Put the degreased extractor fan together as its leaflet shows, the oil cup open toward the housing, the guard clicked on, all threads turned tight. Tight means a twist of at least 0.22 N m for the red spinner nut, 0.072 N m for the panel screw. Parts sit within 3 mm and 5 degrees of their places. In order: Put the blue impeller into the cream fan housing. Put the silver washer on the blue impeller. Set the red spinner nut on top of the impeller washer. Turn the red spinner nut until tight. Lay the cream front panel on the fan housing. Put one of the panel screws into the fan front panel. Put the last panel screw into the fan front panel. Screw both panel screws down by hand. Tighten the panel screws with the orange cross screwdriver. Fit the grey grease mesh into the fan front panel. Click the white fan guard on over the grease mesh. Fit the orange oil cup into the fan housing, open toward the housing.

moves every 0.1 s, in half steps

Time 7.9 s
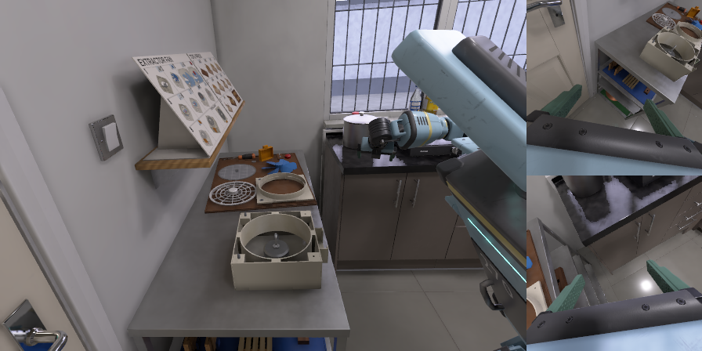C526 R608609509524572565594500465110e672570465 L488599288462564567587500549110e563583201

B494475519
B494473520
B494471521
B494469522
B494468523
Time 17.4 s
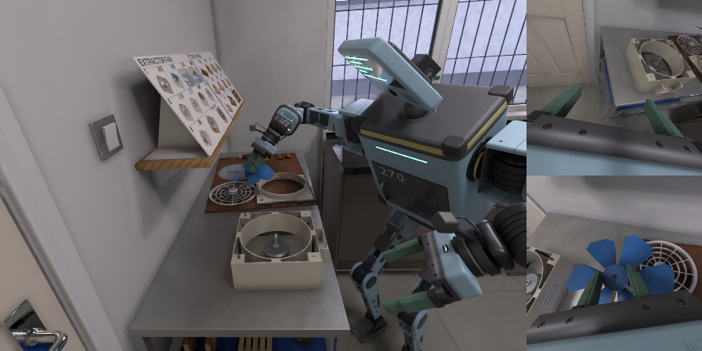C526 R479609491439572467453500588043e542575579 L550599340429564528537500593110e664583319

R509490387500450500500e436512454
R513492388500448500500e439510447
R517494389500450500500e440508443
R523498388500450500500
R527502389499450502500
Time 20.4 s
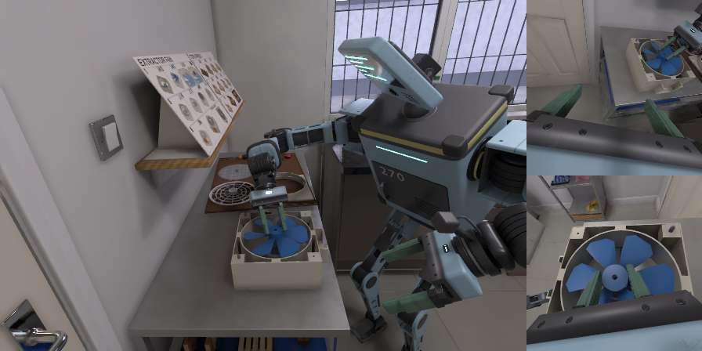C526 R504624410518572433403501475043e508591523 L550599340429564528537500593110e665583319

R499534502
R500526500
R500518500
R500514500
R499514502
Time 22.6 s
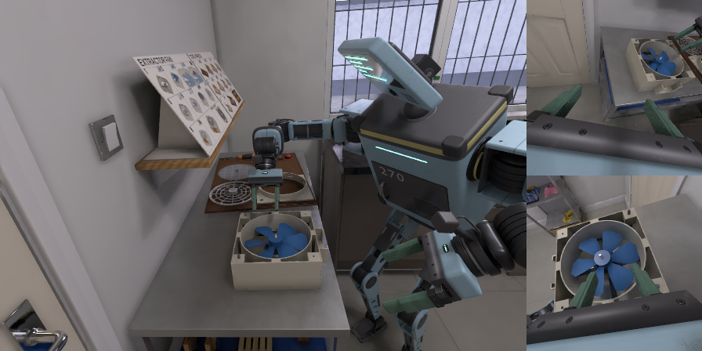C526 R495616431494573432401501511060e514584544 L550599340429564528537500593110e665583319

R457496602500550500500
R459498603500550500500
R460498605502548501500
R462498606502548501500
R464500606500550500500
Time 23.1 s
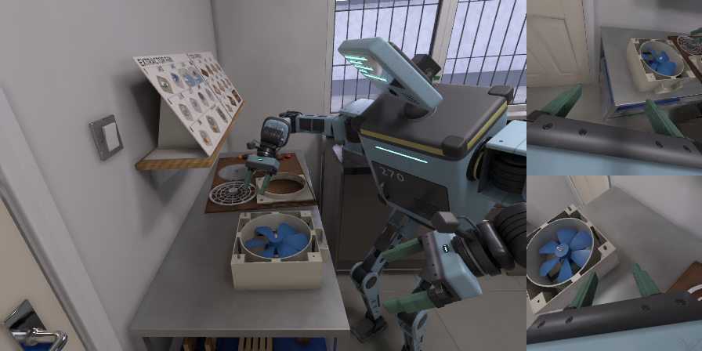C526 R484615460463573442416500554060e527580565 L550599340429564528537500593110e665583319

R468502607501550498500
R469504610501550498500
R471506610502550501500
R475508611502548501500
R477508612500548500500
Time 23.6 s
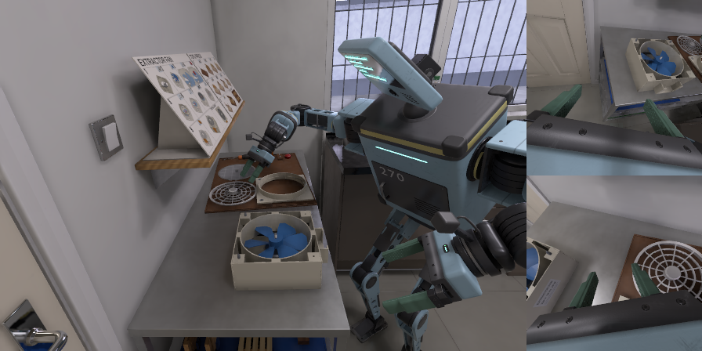C526 R476616486443573463446500584060e541576578 L550599340429564528537500593110e665583319

R479510612500550500500
R481512613500550500500e541490525
R483514613501550498500e536498520
R485514612501550498500e533496517
R489516613502550501500
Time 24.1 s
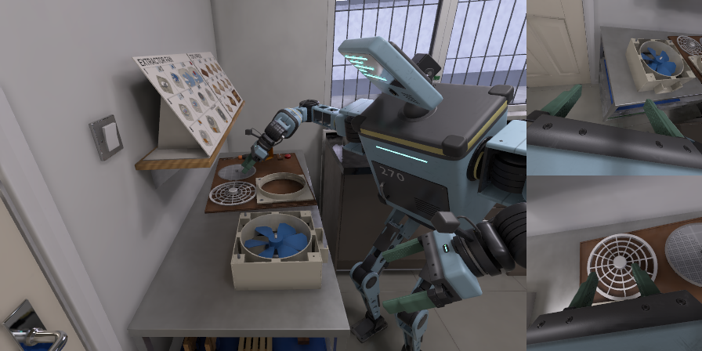C526 R471620520433574495494501600060e553573585 L550599340429564528537500593110e665583319

R491518613502550501474
R495518612500548500500
R497520613500550500500
R500522612500550500500
R502524610501550498500
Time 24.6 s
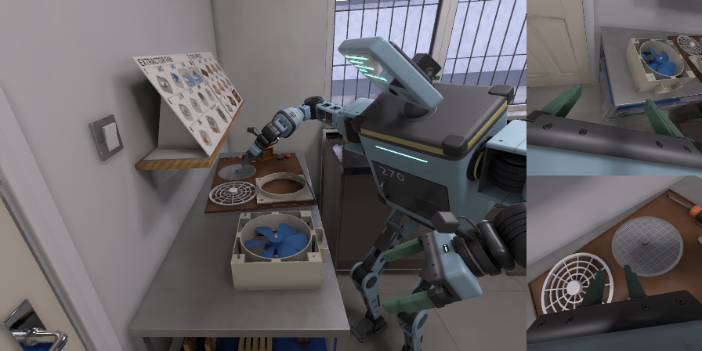C526 R469624548437574524535500594034e559570588 L550599340429564528537500593110e665583319

R504524611501550498500
R507526609500548500500e504504501
R508528610500548500500e500508500
R509528608500550500500
R511530606500550500500
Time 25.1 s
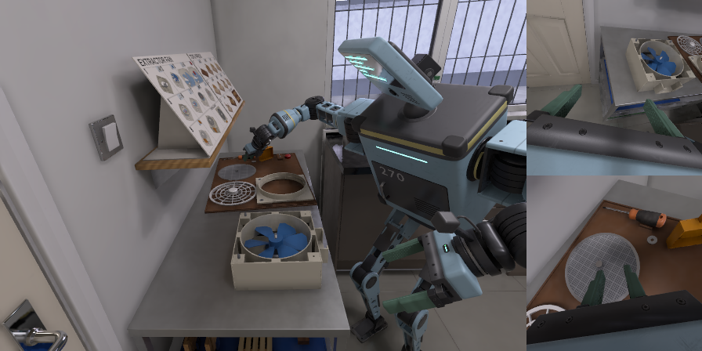C526 R471632581457574551577500564034e560570588 L550598340429564528537500593110e665583319

R514532605500548500500
R516530604500548500500
R514528603500550500500
R514530603500550500500
R510524579500538500500
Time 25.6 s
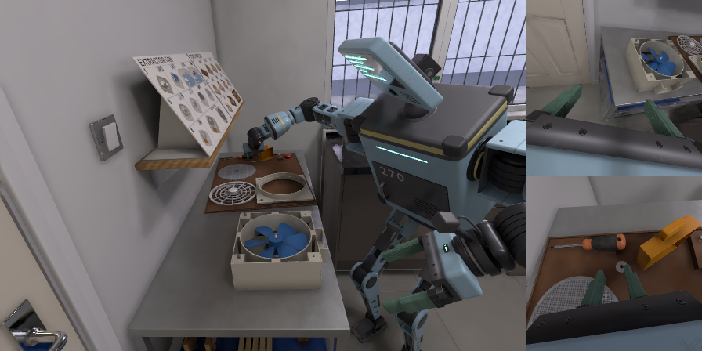C526 R475641610485574565597500522034e554572586 L550599340429564528537500593110e665583319

R505510536500518500500
hold
hold
hold
hold
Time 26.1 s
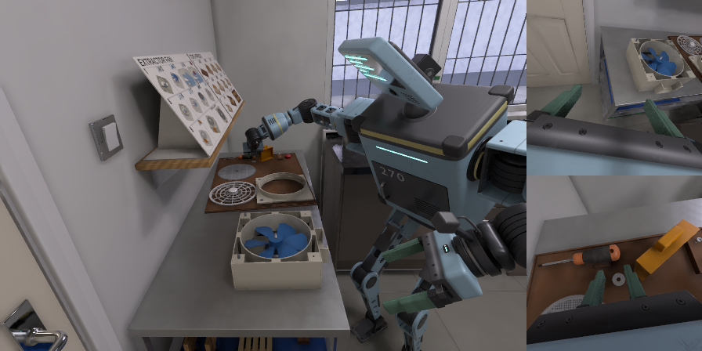C526 R475642614490574566599500514034e553573585 L550599340429564528537500593110e665583319

R502524501
R506544500
R504538499499498498500
R500518500
R500506500500500500500
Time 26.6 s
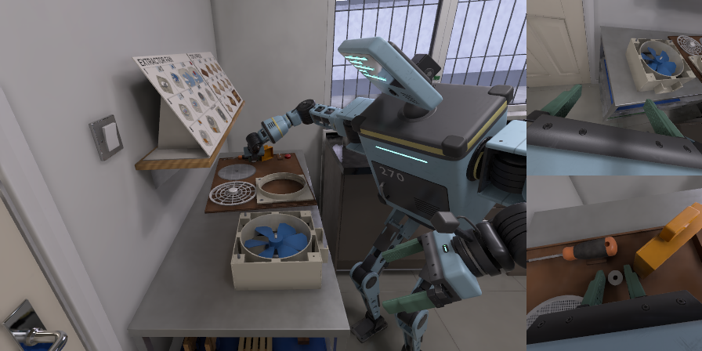C526 R476649614490575566599499515034e551574584 L550599340429564528537500593110e664583319

hold
hold
hold
R498504499498500499487
hold
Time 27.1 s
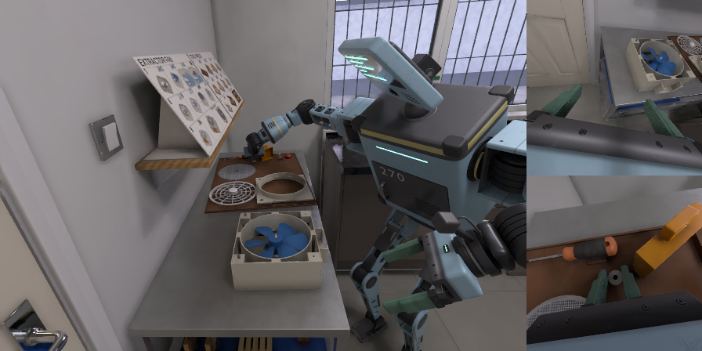C526 R476649614491575566599499515025e551574584 L551599340429564528537500593110e665583319

R500504500
hold
R500504500500500500496
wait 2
R500476494500498500500
R498450483500494500500e522496512
R495450449500486500500
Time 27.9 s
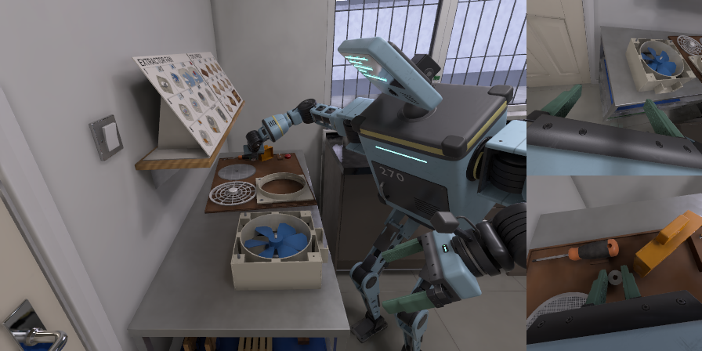C526 R476645613490574566599499516025e553573585 L550599340429564528537500593110e664583319

R492468413500476500500
R490478394500470500500
R489480392500470500500
R489482392500470500500
R489482392500468500500
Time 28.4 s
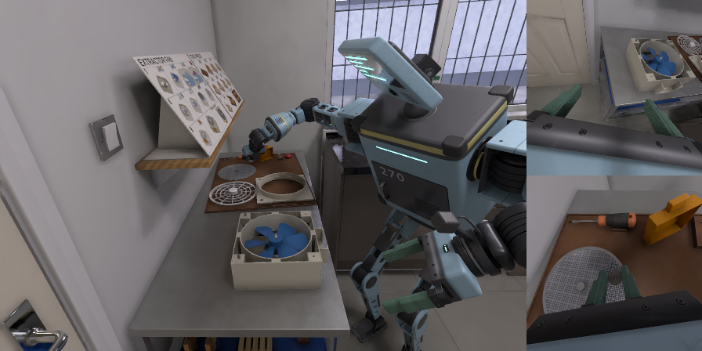C526 R473636586472574561591500542025e555572586 L550599340429564528537500593110e664583319

R492480390500468500500
R493480391500470500500
R495480391501470498500
R495478391501468498500
R498476390500468500500
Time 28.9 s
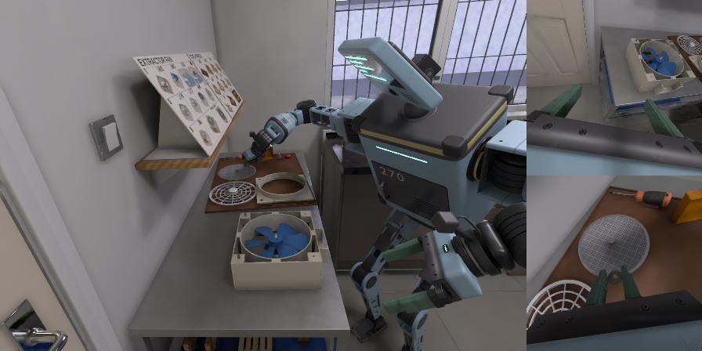C526 R472631556456575550575499567025e549574583 L550599340429564528537500593110e664583319

R502476391500470500500
R504474391498470499500
R504474391498470499500
R506472392500468500500
R507472392500468500500
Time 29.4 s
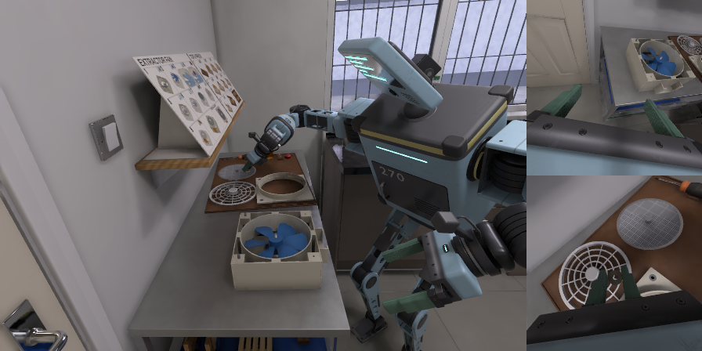C526 R473624526444575535552499585025e538577576 L550599340429564528537500593110e664583319

R509470393500470500500e451508458
R512470391500470500500e450502454
R514474390500468500500
R516480391500468500500
R519480389500470500500
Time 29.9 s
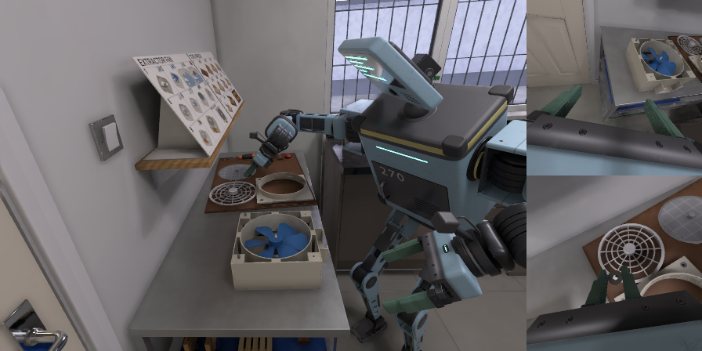C526 R477616496436575517525499597025e525579563 L550599340429564528537500593110e665583319

R521484390500470500500
R523490390500468500500e458502433
R525496389498468499500e461500434
R527500389498470499500e463504426
R531506390500470500500e466508423
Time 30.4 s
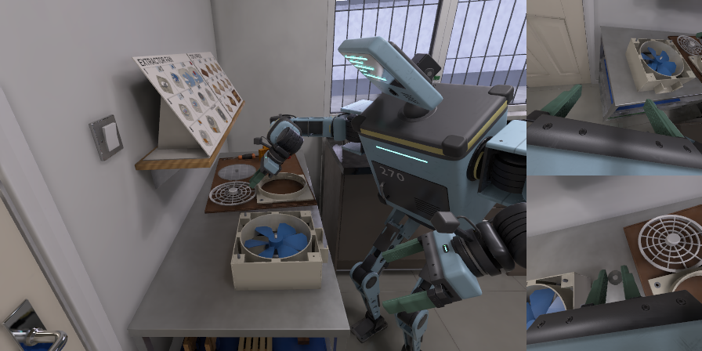C526 R483614466434575498497500600025e513581544 L550599340429564528537500593110e665583319

R531508390500468500500
R532512393500468500500
R534516393500468500500
R536518394498468499500e487508424
R536520394498468499500
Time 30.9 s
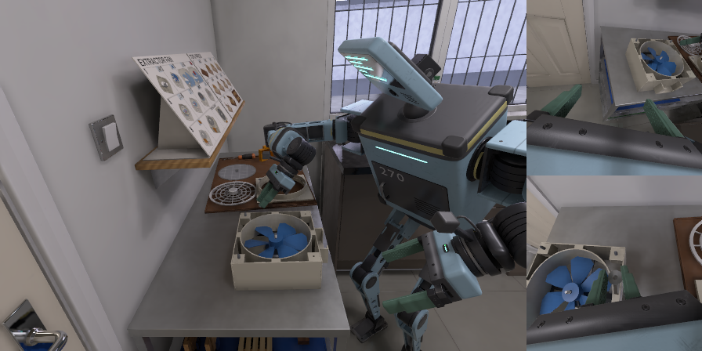C526 R492617440437575481470499595025e507584523 L550599340429564528537500593110e664583319

R536520394500470500500
R538520394500470500500
R534516401498470499500
R522510440498482499500e502502461
hold
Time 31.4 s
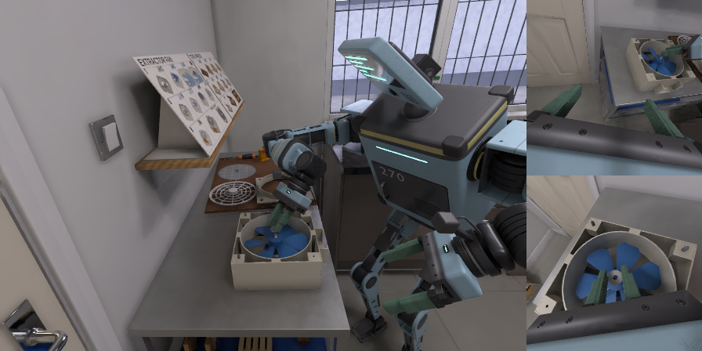C526 R502622412445575464445500584025e507587505 L550599340429564528537500593110e665583319

R500500500500498500500
hold
R500500500500500500500
R500500500
R500510500
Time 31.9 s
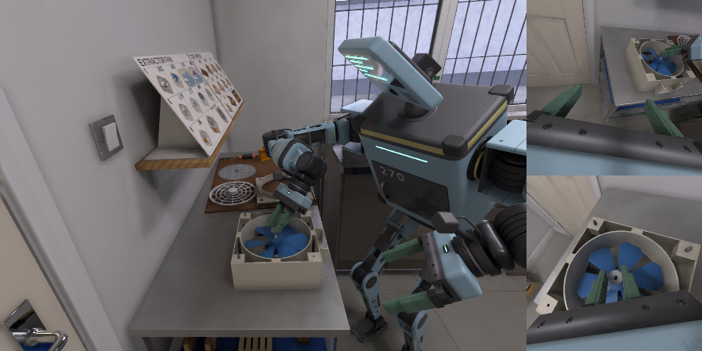C526 R502622411445575463444500583025e507586505 L550599340429564528537500593110e665582319

R500522500
R501524498
R501520498
R500518500
R500516500
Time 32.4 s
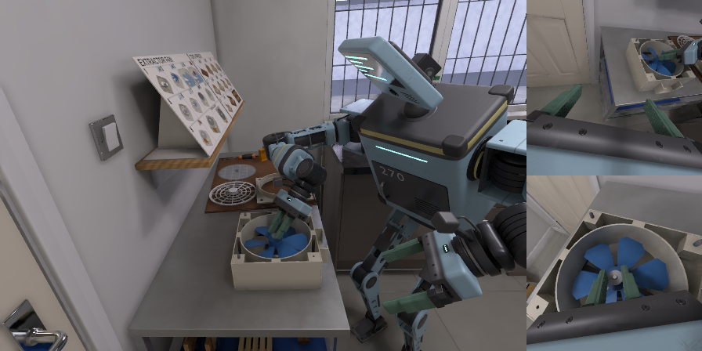C526 R502628411445575463444500583025e507589505 L550599340429564528537500593110e665582319

R500512500
hold
hold
R499500502500500500511
hold
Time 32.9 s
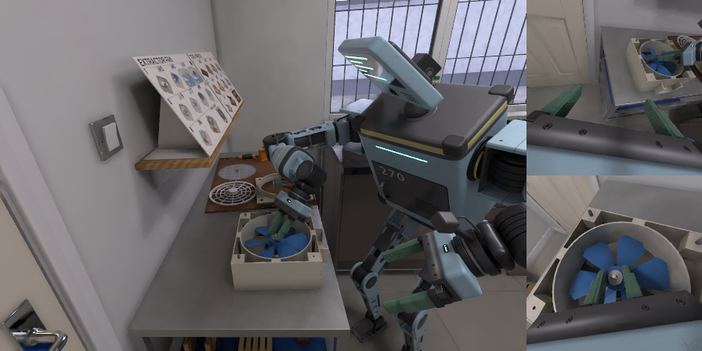C526 R502629411445575463444500583035e507590505 L550599340429564528537500593110e665582319

R500500500
hold
R500494500
R500470500
R498444506
R493444533501500498500
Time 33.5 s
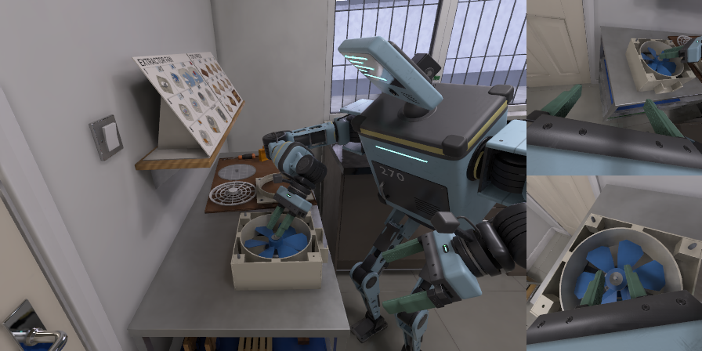C526 R502623412445575463444500583036e507587505 L550599340429564528537500593110e665582319

R485458566503500495500e495468565
R477476589506498491500e500476593
R474488599506496491500e509484608
R475496603506496491500e518488612
R475496603506498491500e525488610
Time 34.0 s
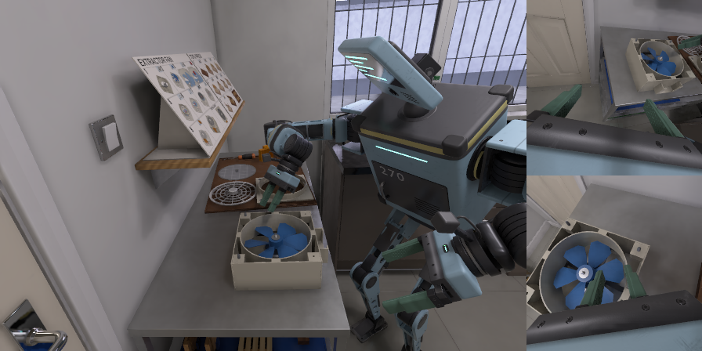C526 R496617435451580465443500582036e509582530 L550599340429564528537500593110e665582319

R477496604506498491500e533488604
R477496604506496491500e541488604
R479498604506496491500e548486599
R483502605506498491500
R487504606506498491500
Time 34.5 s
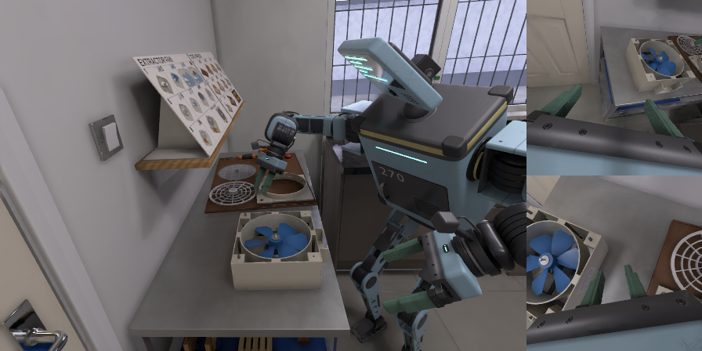C526 R490616463458585469440500580036e521578557 L550599340429564528537500593110e664583319

R489508607506496491500
R493510608506496491500
R495514606506498491500
R499516605506498491500
R501518606508498492500
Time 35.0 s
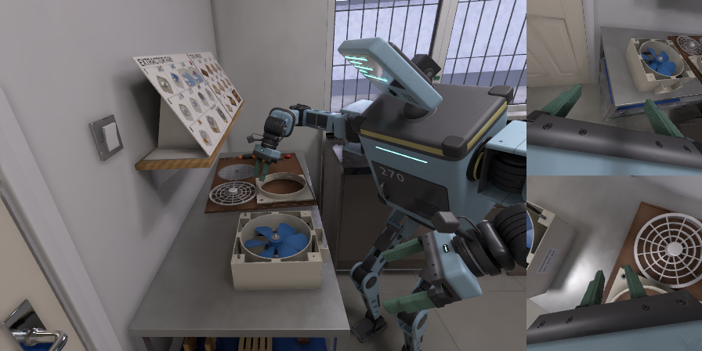C526 R488618489465589472438501579036e540576577 L550599340429564528537500593110e665583319

R505522607508496492500
R508524605506496491500
R512526604506498491500
R514526603506498491500e570488531
R516524604508496494500e564494523
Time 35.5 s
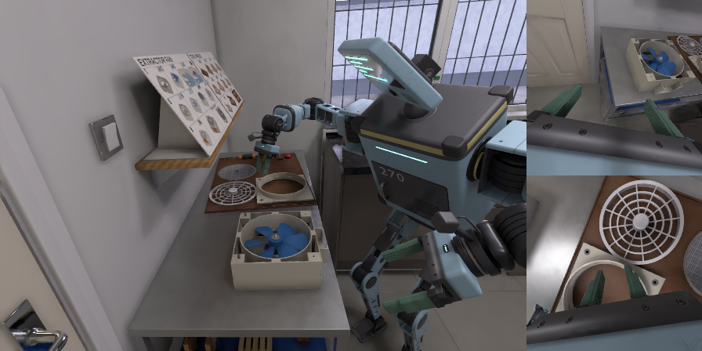C526 R491625521474594477436501577036e560571588 L550599340429564528537500593110e665583319

R518524604508496494500e565494521
R523524603506496491500
R525522602506498491510
R529520603508498492500
R531518603508496492500
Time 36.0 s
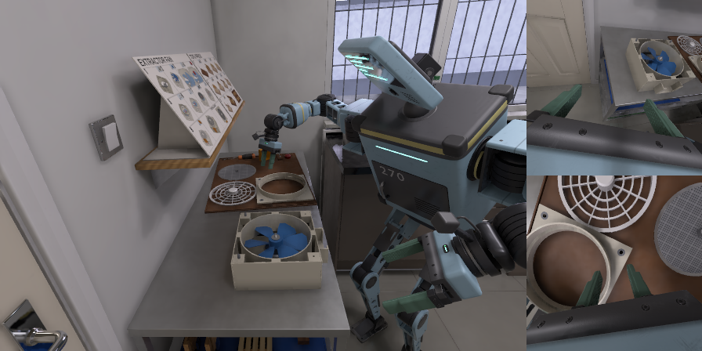C526 R497631549481597483434500575046e576568592 L550599340429564528537500593110e665582319

R533516602508496492500e547494504
R536516600508498492500e547498504
R538514599506498491500e541498502
R540512599506496491500e537494501
R543512598508496492500e533496500
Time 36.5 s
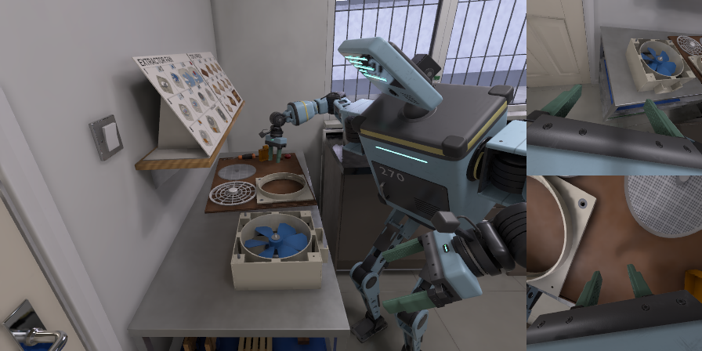C526 R507635577489599488431501572046e588567593 L550599340429564528537500593110e665583319

R545510598508498494500
R545510598508498494500
R546510599508496492500
R547510597508496492500e519500499
R547510597508498492500e515506500
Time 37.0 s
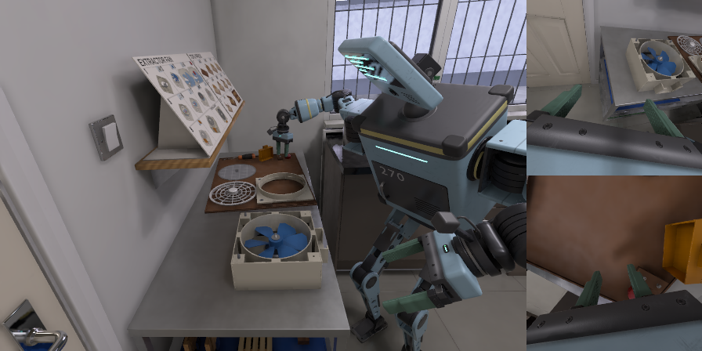C526 R519638603496600495429501570046e596565593 L550599340429564528537500593110e665583319

R545510598508498494500e508504500
R542508592508496494500e502502501
R527504557505498495500
hold
R500500500
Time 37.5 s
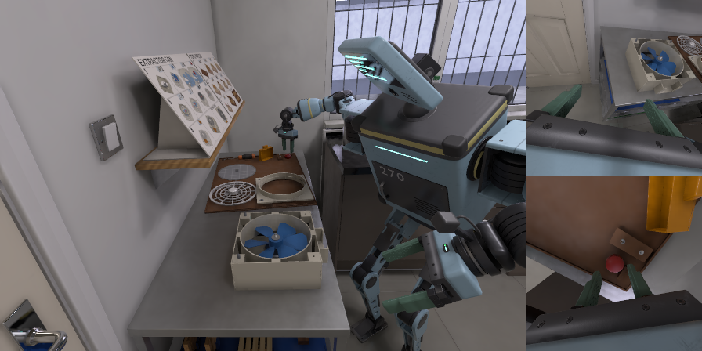C526 R527639622500600500428501569046e597566593 L550599340429564528537500593110e665582319

hold
R500504500
R498516499
R496530499
R496538499
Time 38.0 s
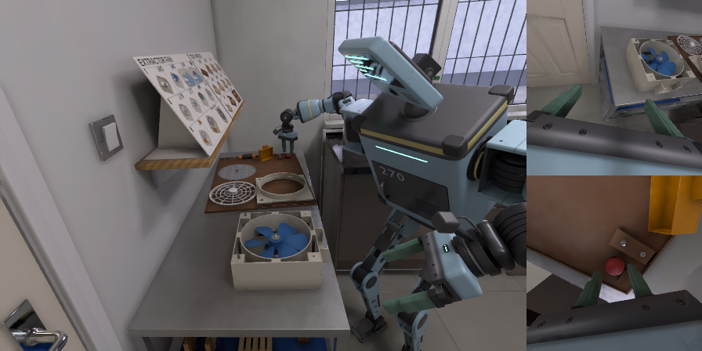C526 R527643621500600500428500569046e596567593 L550599340429564528537500593110e665582319

R498538499
R500528500
R500516500
hold
R500502500
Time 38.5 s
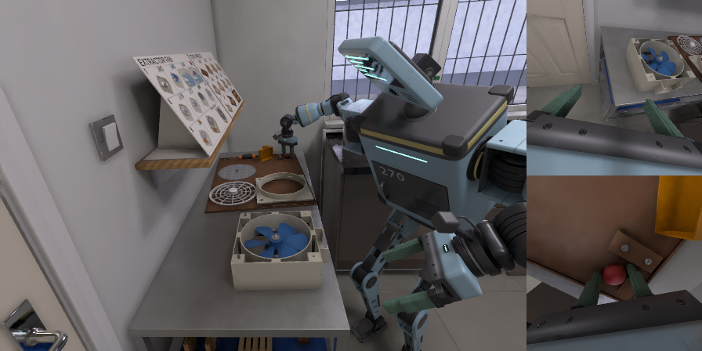C526 R527649621500600500428500569046e594569593 L550599340429564528537500593110e665582319

R500500500500500500484
hold
R500500500
hold
hold
R500500500500500500494
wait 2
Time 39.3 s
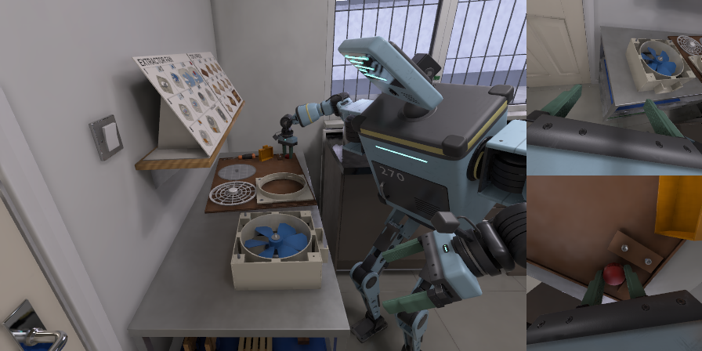C526 R527649621500600500428500569035e594569593 L550599340429564528537500593110e665582319

R499472496500496500500e511498499
R498446483500492500500
R496446451500478500500
R492462419500460500500
R487470401500452500500
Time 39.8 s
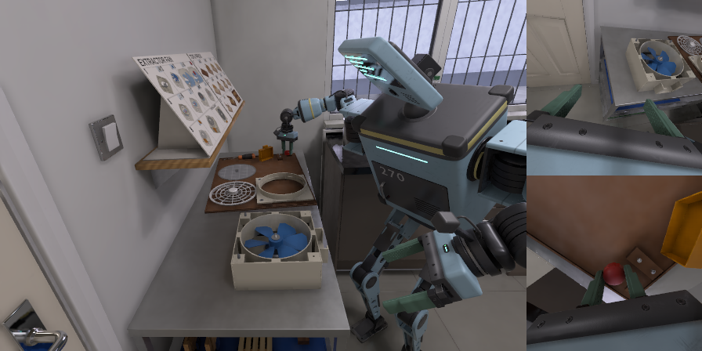C526 R525638609500600501414500552035e598565592 L550599340429564528537500593110e665583319

R488472398498450499500e507490498
R488474396498448499500e504496499
R488474396500450500500e492496500
R488472396500450500500e485494500
R488474396498448499500e477494500
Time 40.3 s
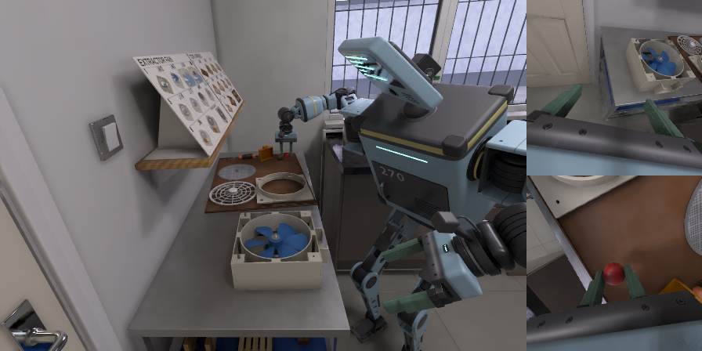C526 R522631580500600501400500506035e598562592 L550599340429564528537500593110e665583319

R486474395498448499500e468500502
R486474395500450500500e460506504
R488474396500450500500e450504501
R488476396498450499500e438508498
R489478394499450498500e428514498
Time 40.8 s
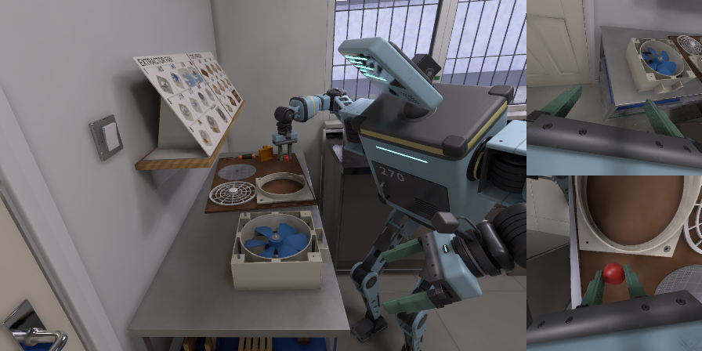C526 R519624552500600500409500459035e586563592 L550599340429564528537500593110e665583319

R487476393500450500500e417516493
R486476395500450500500e412518489
R488478396498450499500e406520481
R489478394498450499500e397526473
R487478393500448500500e386534460
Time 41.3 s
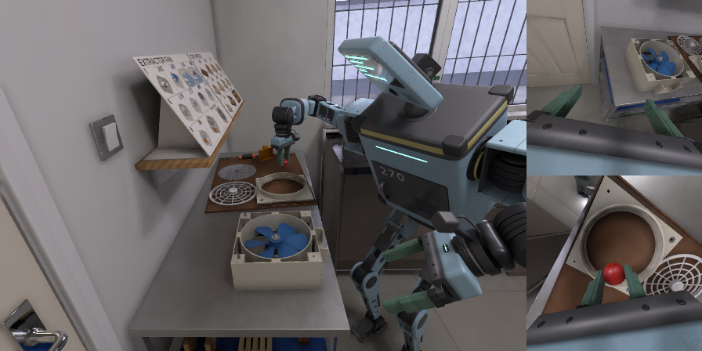C526 R516618526501600500434500425035e561568588 L550599340429564528537500593110e665582319

R487480393500448500500
R487482393500450500500
R487484393500450500500
R487488393500450500500
R489490392498450499500
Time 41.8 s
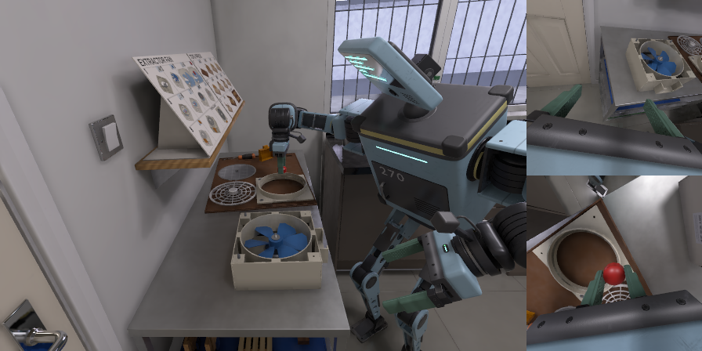C526 R513614497501600501477501403035e531577569 L550599340429564528537500593110e664583319

R489494392498450499500
R487498391500450500500e428510394
R487502391500450500500e440498397
R487504391498448499500e453484405
R489508392498448499500e461482403
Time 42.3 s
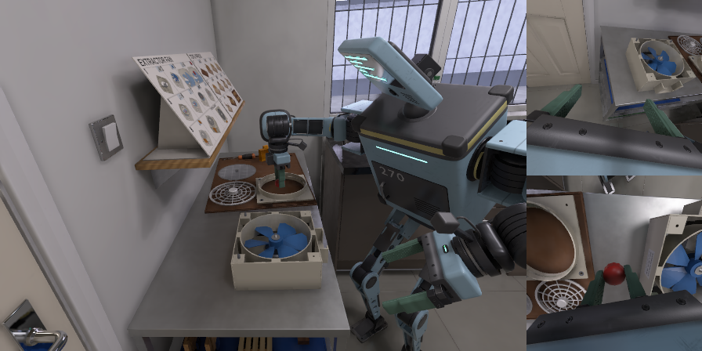C526 R509614464502600501529500404035e512579541 L550599340429564528537500593110e664583319

R489508394499450502500e468490401
R489514394499450502500e476490403
R487516393498450499500e483486400
R487516393498450499500e489490398
R487518393499450502500
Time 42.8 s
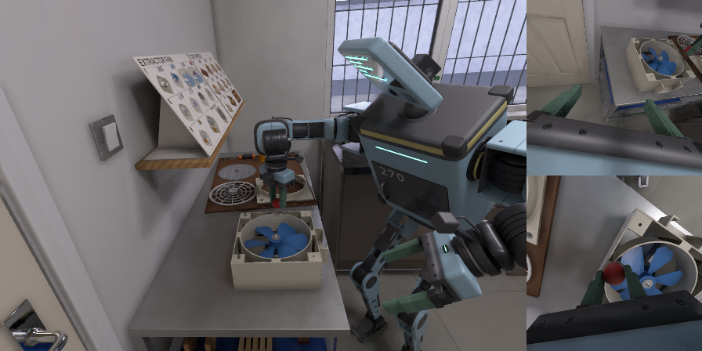C526 R506618435501600501570500429035e506576514 L550599340429564528537500593110e664583319

R487518393498448501500
R488520396498448499500
R488518402498454499500
R491512438499472502500
R497504479499490502500
